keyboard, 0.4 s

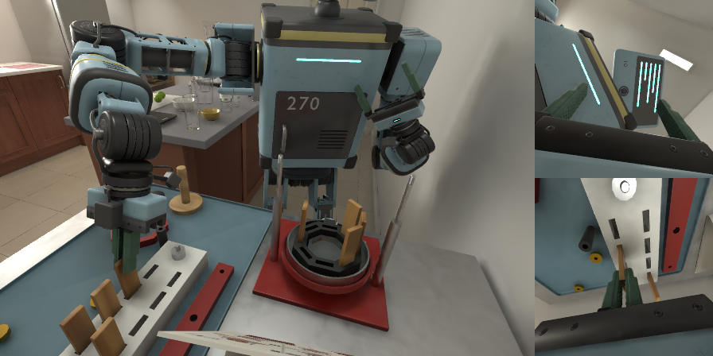R -222 344 302, -11 94 -32, 95 0 -31, 7. L 281 103 677, -59 -79 14, 63 -56 -53, 110. Base. Camera 1337, 2 50 87, 100 -3 0

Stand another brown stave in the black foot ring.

R> d30 r60 w2 e10 x7
